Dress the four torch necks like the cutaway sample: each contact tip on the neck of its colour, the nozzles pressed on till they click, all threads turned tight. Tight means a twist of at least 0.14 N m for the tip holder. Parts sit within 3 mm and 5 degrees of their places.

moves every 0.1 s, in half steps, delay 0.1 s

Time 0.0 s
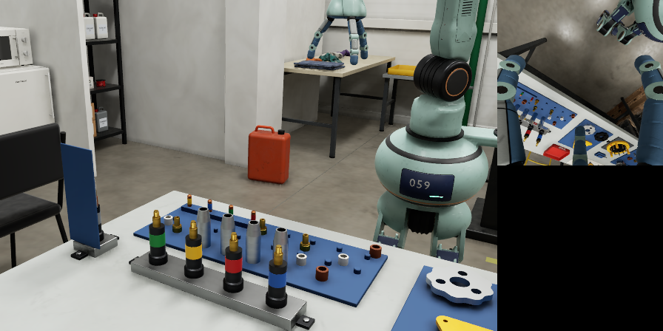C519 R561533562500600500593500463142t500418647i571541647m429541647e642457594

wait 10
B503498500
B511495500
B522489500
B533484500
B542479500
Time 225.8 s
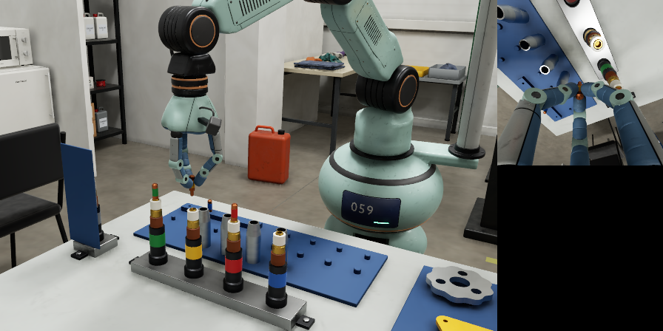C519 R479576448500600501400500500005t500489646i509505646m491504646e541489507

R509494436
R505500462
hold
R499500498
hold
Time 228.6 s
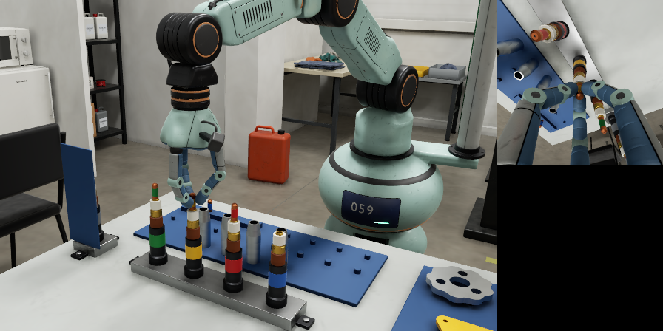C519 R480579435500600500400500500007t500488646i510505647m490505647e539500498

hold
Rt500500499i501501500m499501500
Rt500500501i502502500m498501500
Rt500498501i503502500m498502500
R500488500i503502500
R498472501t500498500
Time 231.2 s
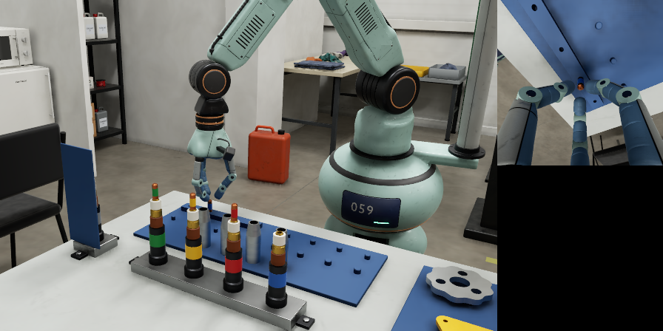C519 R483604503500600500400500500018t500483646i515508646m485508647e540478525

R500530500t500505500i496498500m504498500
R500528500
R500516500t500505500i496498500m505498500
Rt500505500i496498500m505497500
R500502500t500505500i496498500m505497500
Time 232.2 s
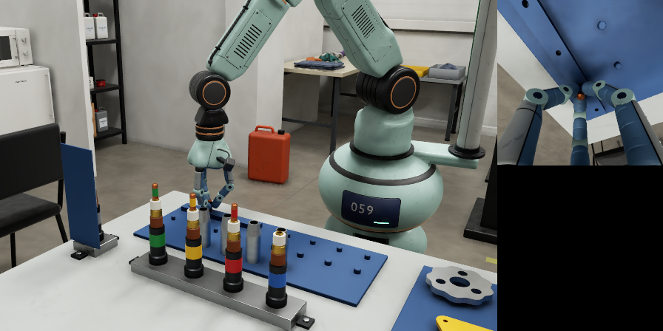C519 R483609503500600500400500500006t500490646i510505646m491505646e537481524

R502482499m513493492
R503466495
R511452470
R523442442
R530446423
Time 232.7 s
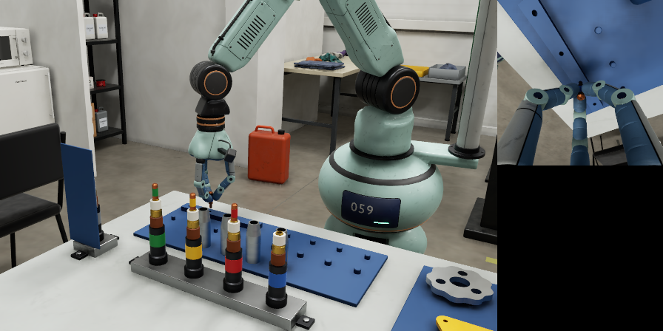C519 R484602500500600500400500500005t500491646i510505646m491505646e541478524

R533452411
R535458407
R538460404
R538464404
R536466403
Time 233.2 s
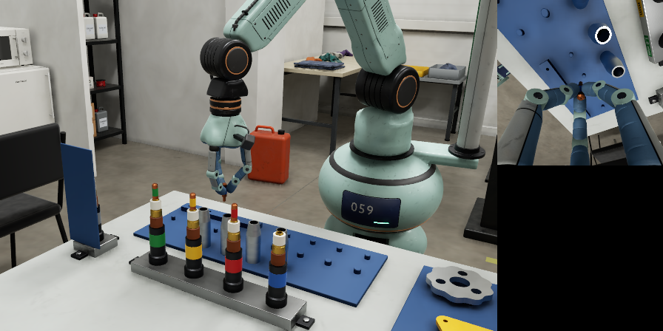C519 R493589476500600500400500500005t500491646i510505646m491505646e550476518

R535470404
R538470401
R538470401
R536472403m514494492
R536474403
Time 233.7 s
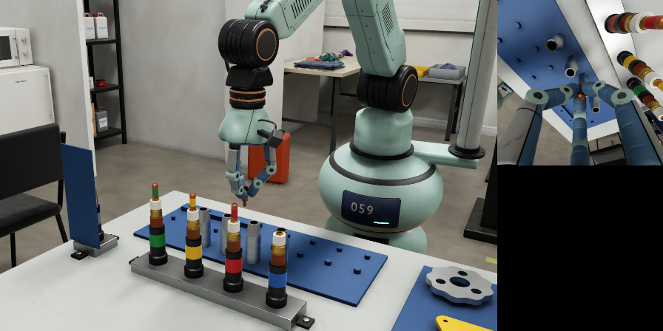C519 R503580448500600501400500500005t500491646i510505646m491505646e554480508

R538478401
R538480401
R533484408
R525494430
R516502456
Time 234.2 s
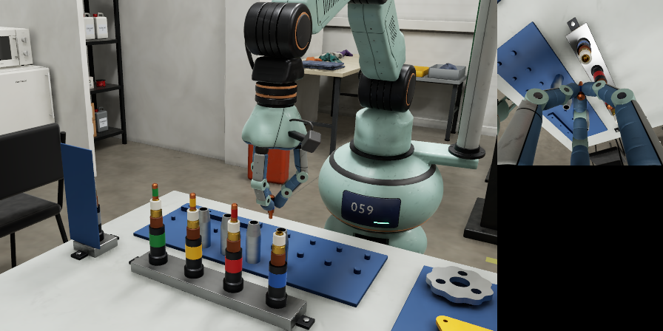C519 R513574421500600501400500500005t500491646i510505646m491505646e556491494

R508502481
hold
R500500500
hold
hold
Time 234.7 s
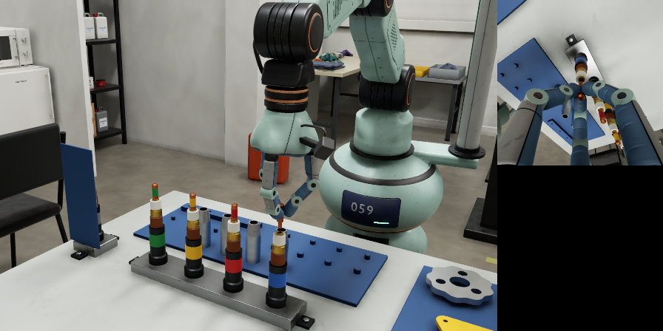C519 R515574415500600500400500500005t500491646i510505646m491505646e556495491

R500502500
R499506498
R499510498
R500510500
R500512500
R500512500
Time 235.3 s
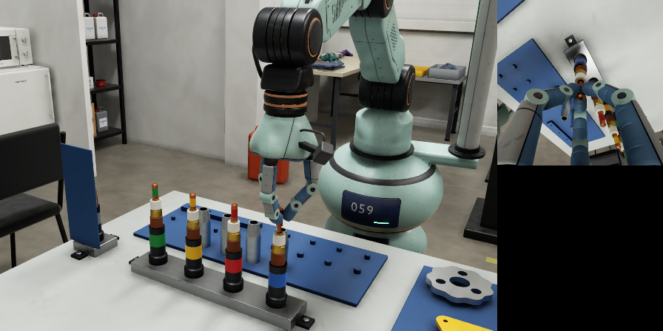C519 R515576415500600500400500500005t500491646i510505646m491505646e556495490

R500512500
R500510500
R500510500
hold
R500500500
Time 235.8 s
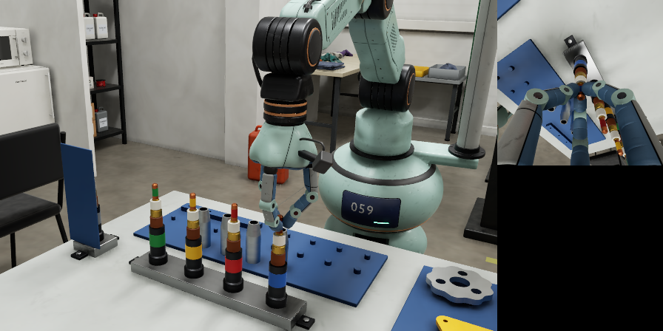C519 R515579415500600500400500500005t500491646i510505646m491505646e555496490

hold
hold
hold
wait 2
Rt500507496i489495494m511495493
Rt500503499i496498498m504498498
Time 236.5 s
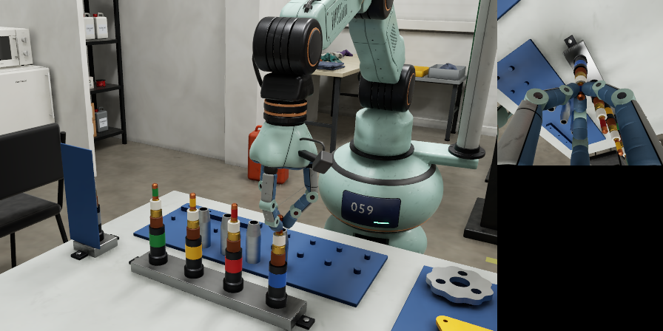C519 R515579415500600500400500500006t500490646i510506646m491506646e555496490

Rt500499500i501500500m499500500
Rt500497500i503501500m498501500
Rt500496500i503502500m497502500
Ri502501500
Ri500501500
Rt500499500i500501500m499501500
R500498500t500494500i504502500m495503500
R500488500t500488500i509505500m490505500
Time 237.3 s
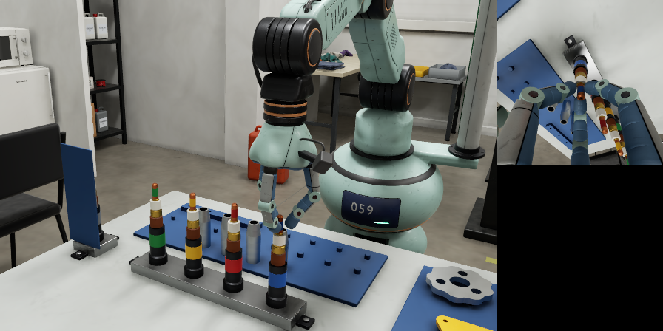C519 R515579415500600500400500500014t500486646i513508646m487508646e555496490

R500474503
R503468516500502500500
R504472533500506500500
R506496557500508500500
R506526576500510500500
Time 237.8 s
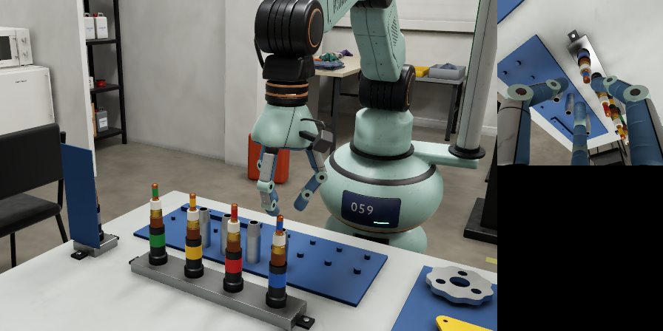C519 R516573420500600500400500503035t500474646i522512646m478512646e557491494

R507544580500510500500
R508554579502510499500
R507558572502508499500
R507560565500508500500
R504548546501508502500
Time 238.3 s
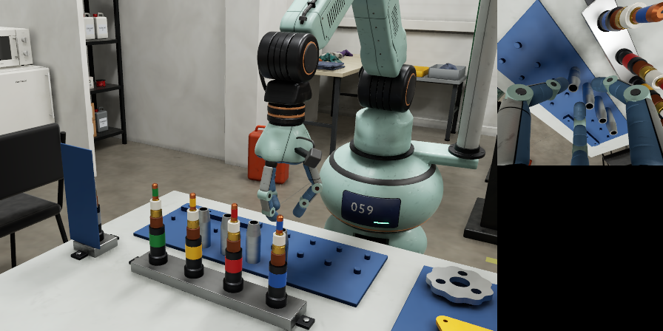C519 R518587441500600499401500511035t500474646i522513646m477513646e559480504

R502532524503508500500
R502518509
R501506502500502500500
R500500500
hold
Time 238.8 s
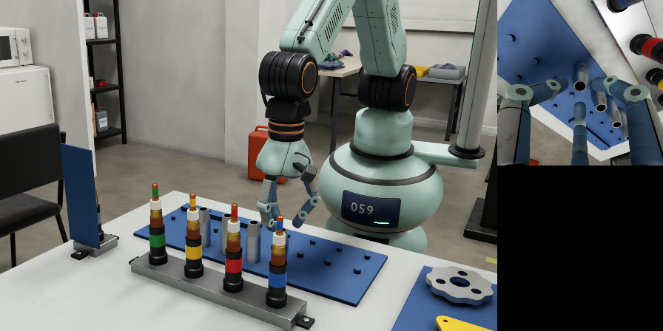C519 R518593446500600500401500516035t500474646i522513646m477513646e559480505

R500502500
R502524499
R502548499
R500554497
R499544498t500503500i497498500m504498500
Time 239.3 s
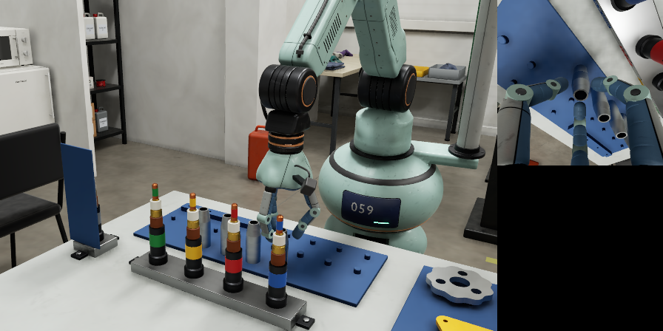C519 R518600446500600500401500516035t500474646i522513646m477513646e557482503

R500530500t500504500
R501514502i496498500m504498500
R500506500t500504500i496498500m504498500
R500502500t500504500i496498500m504498500
Ri496498500m500501500
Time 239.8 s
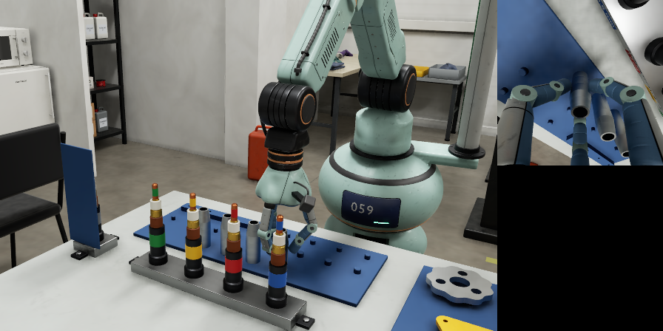C519 R518605446500600500401500516026t500479646i518510646m482510647e556485500

Rt500499500i499500499m501499499
Rt500507497i489494495m512493495
Rt500514493i481489488m521488488
R500498500t500516493i480488488m521488488
R500486500t500515493
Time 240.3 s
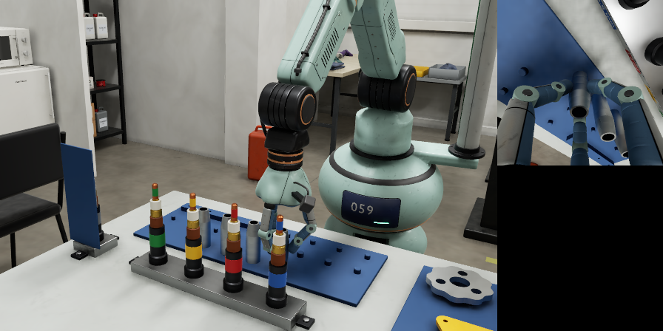C519 R518605446500600500401500516021t500481646i516509646m484509646e556485500

R499470498i481490489
R500448490m519489489
R498426478t500516492i479489488m521489488
R496414464t500518490i477488485m523487485
R496414454t500520489i474486483m526485483
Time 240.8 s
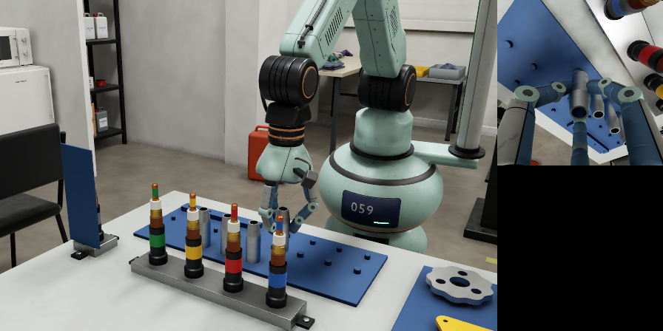C519 R518592443500600500401500516021t500481646i516509646m484509646e558481503

R495416447t500521489i473485482m527485481
R494420443t500520489
R493424438
R493426435
R492440437
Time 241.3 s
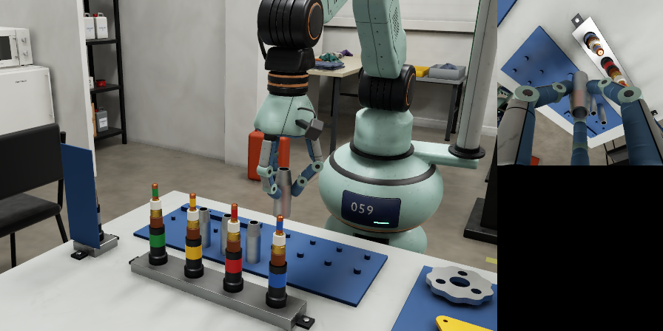C519 R516569427500600500401500516020t500482645i516509645m484509646e559483501

R493454438
R494482455
R497506474
hold
hold
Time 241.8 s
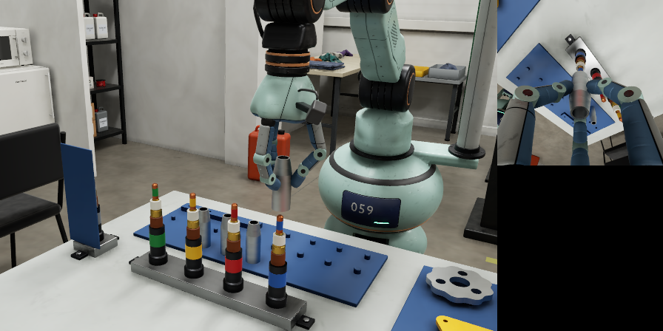C519 R515563415500600501401500516020t500482645i516509645m484509646e556493492

R500500500
hold
hold
hold
R499516498
R499532498
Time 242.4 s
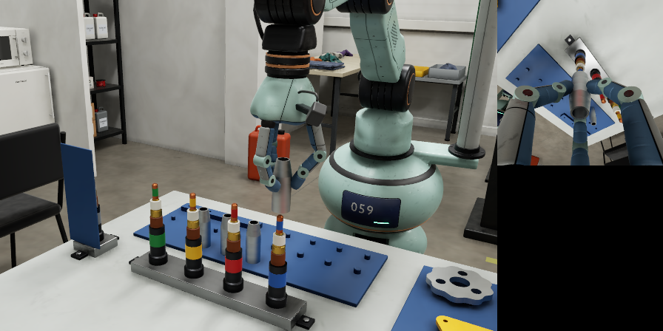C519 R515563415500600500401500516020t500482645i516509645m484509646e556493492

R499536498
R500534500
R501536502
R500538500i473486482m526484481
R500540500
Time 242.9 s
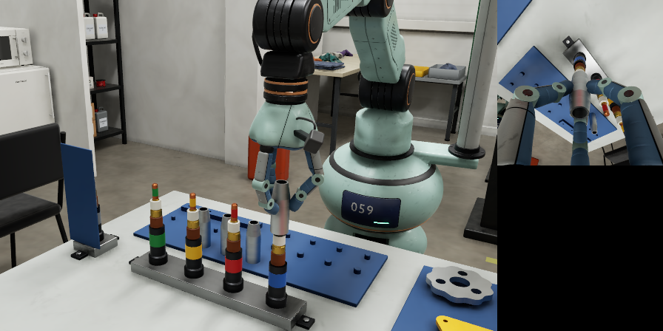C519 R515573415500600500401500516020t500482645i516509645m484509646e556495490

R500540500
R500532500
R500524500
R500522500
R500524500
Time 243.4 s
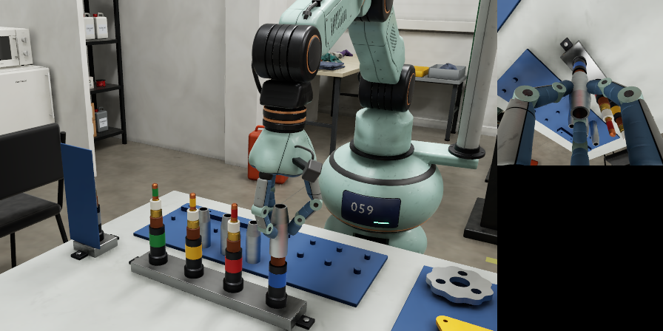C519 R515582415500600500401500516020t500482645i515509645m484509645e555497489

R500522500
R500524500
R500526500
R499522498
R500518500
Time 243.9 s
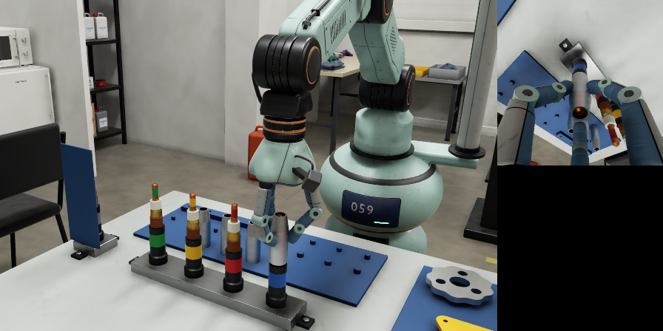C519 R515585415500600500401500516020t500482645i515509645m484509645e555498489

R500512500
R500506500
R499500498
R499496498
R500494500
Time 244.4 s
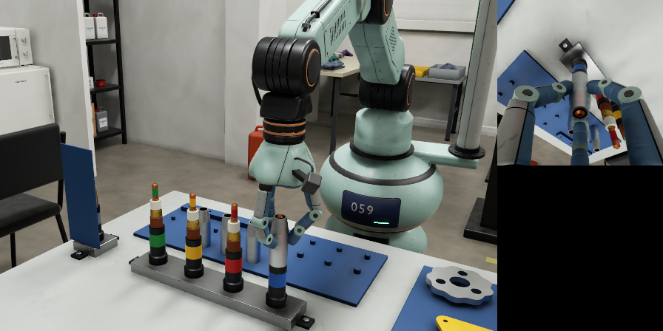C519 R515585415500600500401500516020t500482645i515509645m484509645e555498488

R500494500
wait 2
R500500500
hold
R500498500
hold
Rt500512495i483491491m517490491
Rt500502499i497498499m503498499
Rt500498500i501501500m499501500
Rt500497500i503502500m498501500
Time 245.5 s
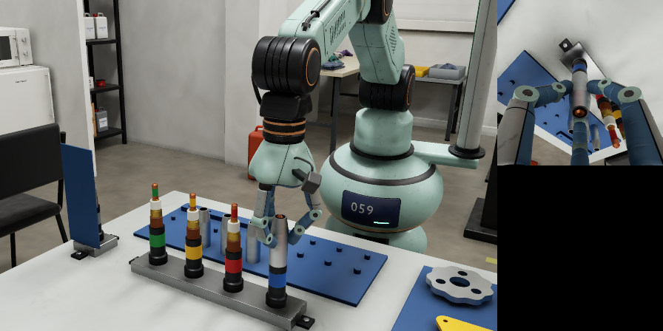C519 R515585415500600500401500516022t500481646i516509646m483509646e555498489

hold
hold
Rt500500499
hold
R500496500m499501500
R500480500m499501499
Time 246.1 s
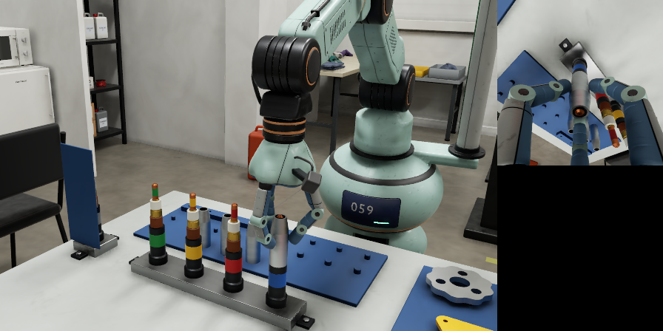C519 R515585415500600500401500516027t500478645i519511646m481510646e555498489

R500458503t500499501i502501500m498501500
R498438507t500498501m498501500
R495436519t500497501i503502500m498502500
R490464547t500497501m498502501
R483496571
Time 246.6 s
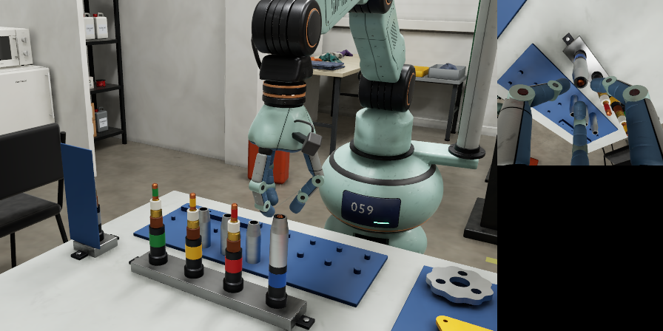C519 R514572418500600500401500516033t500476646i521512646m479512646e556493492

R479524582i501500501
R479544585
R481556581
R483560576
R483560574
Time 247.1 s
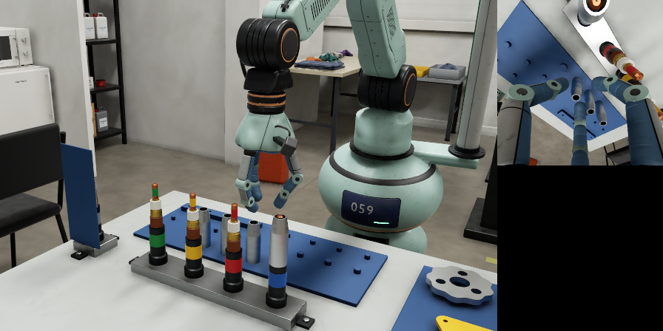C519 R509582440500600500401500516036t500475646i523513647m478513647e556482503

R485554564
R490538545
R493524526
R498510510
hold
